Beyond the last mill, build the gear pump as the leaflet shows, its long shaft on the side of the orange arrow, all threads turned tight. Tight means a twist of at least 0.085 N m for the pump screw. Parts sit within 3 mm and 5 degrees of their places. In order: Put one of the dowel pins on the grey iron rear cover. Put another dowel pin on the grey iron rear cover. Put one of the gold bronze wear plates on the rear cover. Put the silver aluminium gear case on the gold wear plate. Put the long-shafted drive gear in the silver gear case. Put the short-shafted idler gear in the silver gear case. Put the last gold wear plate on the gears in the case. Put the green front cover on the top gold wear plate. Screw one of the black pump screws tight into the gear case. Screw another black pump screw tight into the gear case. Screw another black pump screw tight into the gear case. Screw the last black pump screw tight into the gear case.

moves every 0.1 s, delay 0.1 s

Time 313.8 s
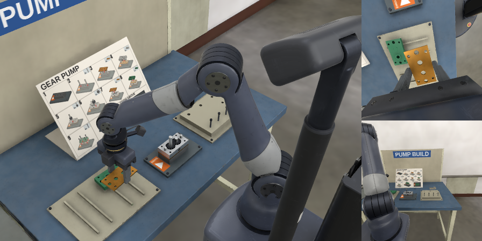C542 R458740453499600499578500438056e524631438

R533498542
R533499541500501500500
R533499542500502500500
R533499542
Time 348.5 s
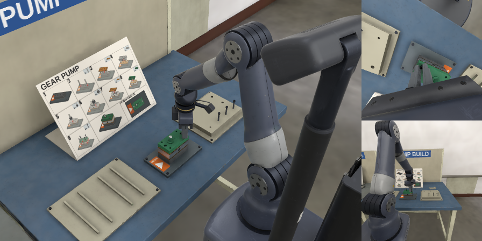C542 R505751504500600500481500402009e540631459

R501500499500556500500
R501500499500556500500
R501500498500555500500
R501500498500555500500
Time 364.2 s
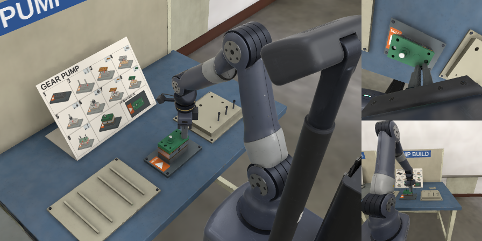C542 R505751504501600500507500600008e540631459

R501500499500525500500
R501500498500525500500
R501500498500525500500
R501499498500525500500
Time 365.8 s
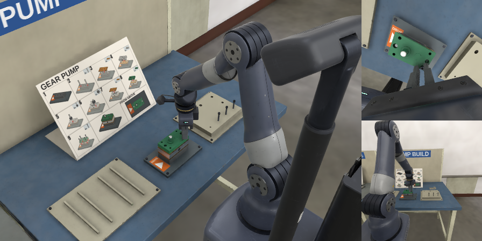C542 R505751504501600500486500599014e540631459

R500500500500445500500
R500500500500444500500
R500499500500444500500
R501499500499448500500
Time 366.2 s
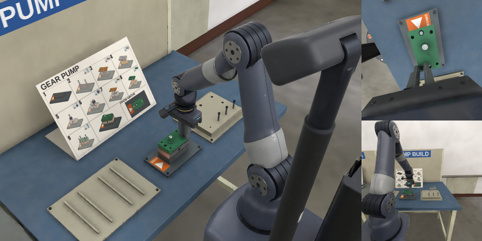C542 R505751504501600501417500556014e540631459

R501500500499468500500
R501500500500488500500
hold
R500499499500500500486
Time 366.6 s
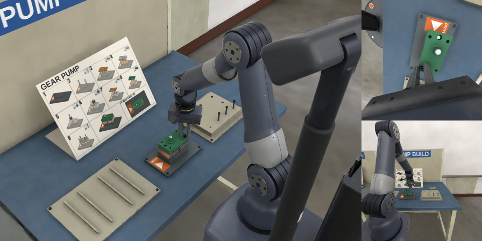C542 R505751504501600501402500520014e540631459

hold
R501500500
hold
R500500501500503501500
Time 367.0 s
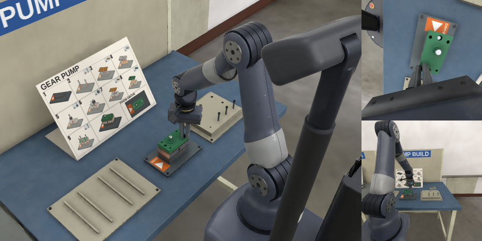C542 R505751504501600500402501520008e540631459

R500500500500513501500
R500500500500522500500
R500500500500517500500
hold
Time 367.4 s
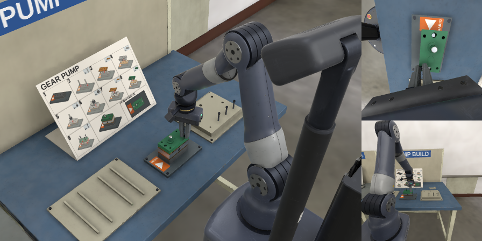C542 R505751504500600500408500540008e540631459

R500500500500502500500
hold
hold
R500500500500513500500
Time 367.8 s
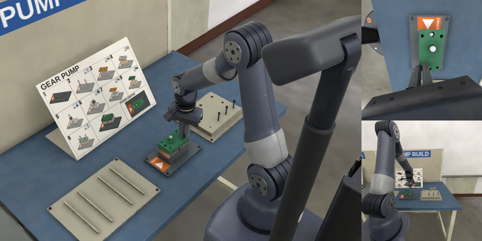C542 R505751504500600500409500541008e540631459

R500500500501524500500
R500500500501519500500
R500500500500507500500
hold
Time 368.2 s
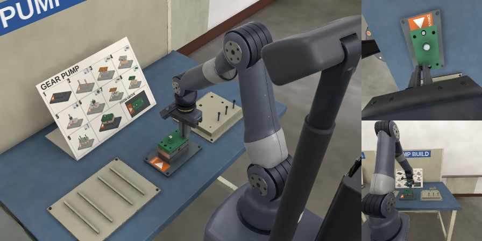C542 R505751504500600501421500561008e540631459

hold
R501500500500513500500
R501500500500523500500
R501500500500518500500
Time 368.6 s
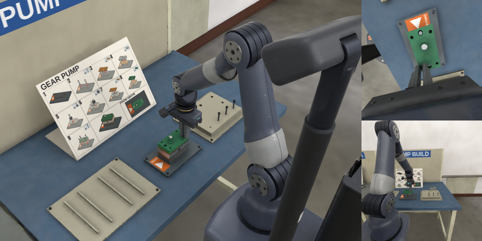C542 R505751504500600500429500570009e540631459

hold
hold
R501500500500513500500
R501500500500523500500
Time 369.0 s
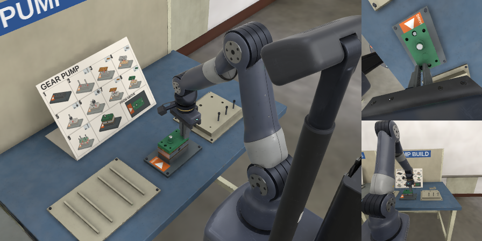C542 R505751504500600500438500579009e540631459

R500500499500517500500
R500500499500506500500
hold
hold
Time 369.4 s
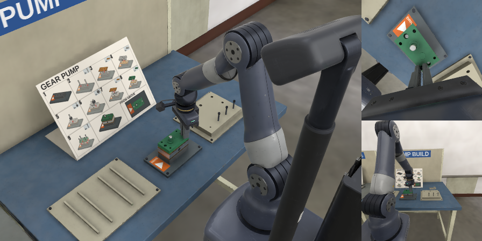C542 R505751504500600501456500590008e540631459

R501500499500500500510
R501500499500500500506
hold
R500499500
R500494500
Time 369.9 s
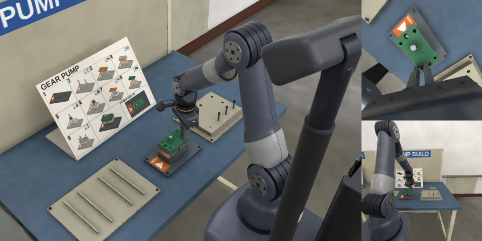C542 R505751504500600501456500590014e540631459

R500486500
R503480502500493500500
R507477507499481500500
R513481514499470500509
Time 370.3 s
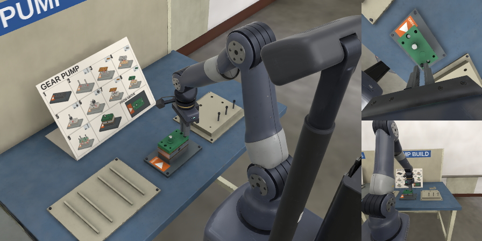C542 R506745504500600501449500586014e544628455

R519490520500463500500
R522497523500459500500
R523500524500458500500
R523500525500457500500
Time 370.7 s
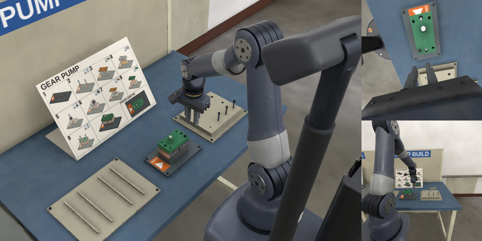C542 R514741513500600500411500546023e547629458

R523500525500458500500
R524500525500457500500
R523500524500457499500
R523500524500457499500
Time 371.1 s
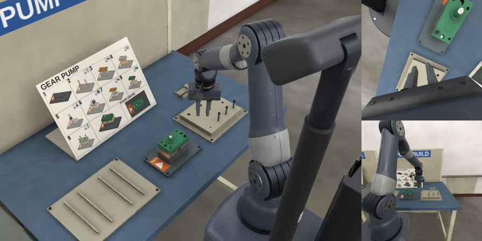C542 R523741523499600500400499492023e549630463

R523500525500457500500
R523500524500458500500
R523501524501458500500
R519507520501460500500
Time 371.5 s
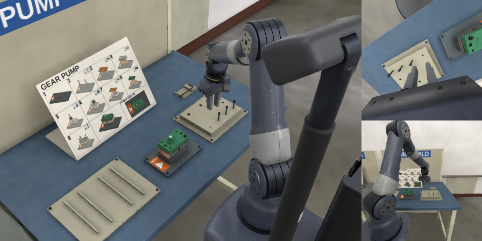C542 R532741533500600500425500434023e552632469

R513516514500465500500
R507520507500473500500
R503520502500481500500
R501515500500488500500
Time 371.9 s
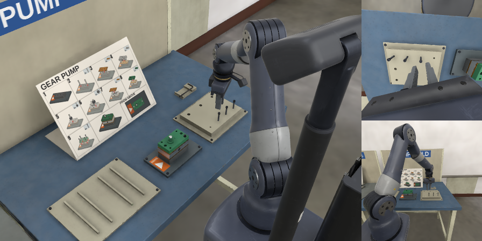C542 R538747540499600500467500406023e554636476

R500507499
hold
hold
hold
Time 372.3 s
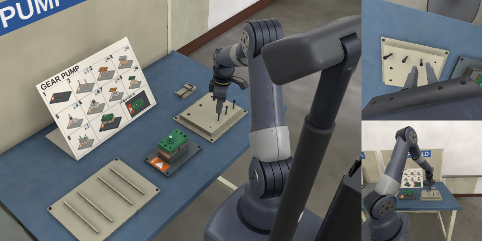C542 R539751540499600500477500403023e553638478

R500506500
R501513500
R501514500
R500509500
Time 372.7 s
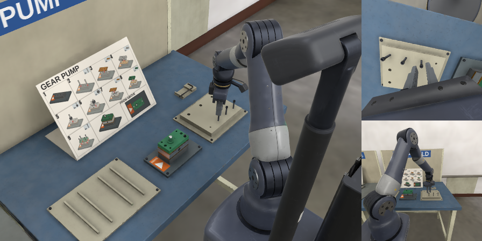C542 R539755540500600500477500403023e553639480

R500504500
hold
hold
R500499499501500500477
hold
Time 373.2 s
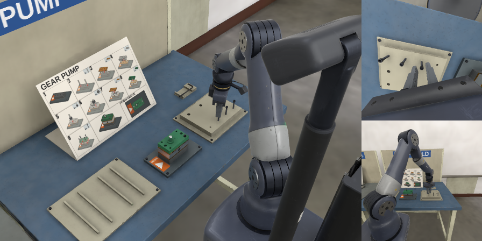C542 R539757540500600500477500403023e552640481

R500499499500500500500
hold
R501500500
hold
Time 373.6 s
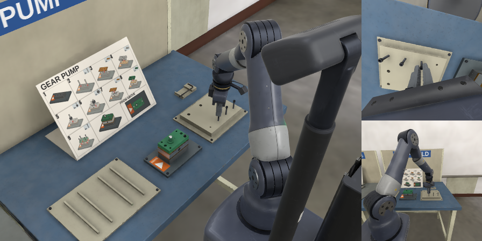C542 R539757540500600500477500403009e552640481

hold
hold
R500492500
R500483500500499500500
R500475499500496500500
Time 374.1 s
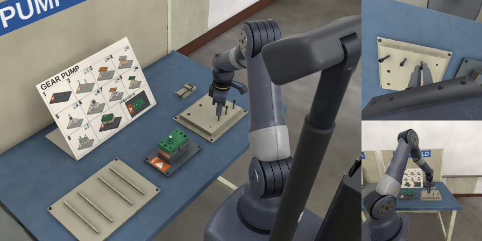C542 R539756540500600500477500403009e553639481

R500470499500492500500
R500460499500486500500
R499452498500480500500
R490455491500471500500
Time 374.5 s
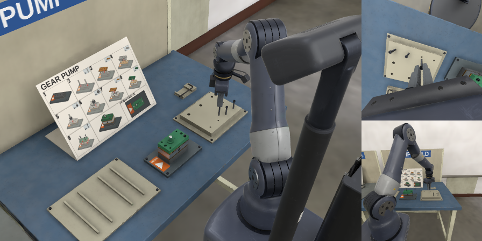C542 R539740540499600500493500400009e555633471

R479465483499463500500
R469481474499459500500
R463494468500458500500
R459499466500456500500
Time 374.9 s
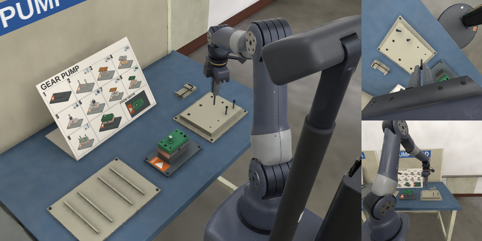C542 R528728532500600500547500412009e552629461

R459500466499456501500
R460500466499457501500
R460500466500457501500
R459499466500456501500
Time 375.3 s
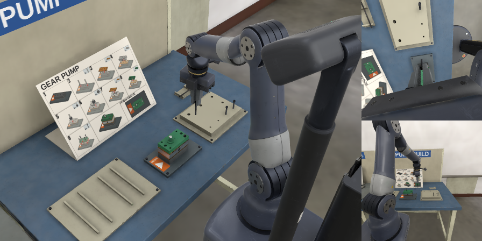C542 R510728517500600500591500459009e548627454

R459500466499456500500
R459500466499457500500
R462502468499459501500
R471510475499463501500
